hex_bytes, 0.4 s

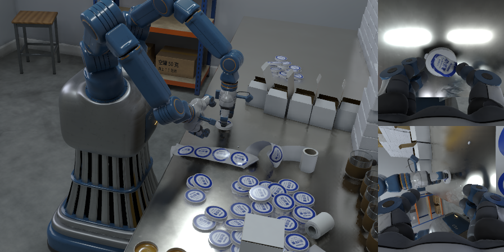R 103 686 1286, 56 44 71, -27 90 -34, 70, tips 0 -47 115, 15 45 117, -15 45 117. L 186 763 1441, 0 100 0, -20 0 -98, 50, tips 0 37 116, 15 -36 118, -15 -36 117. Camera 803, 3 49 87, 100 -6 0

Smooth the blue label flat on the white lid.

80080080080080080063A8008008008008008008008008008017FB8208028028388F7800800800800800800800800800
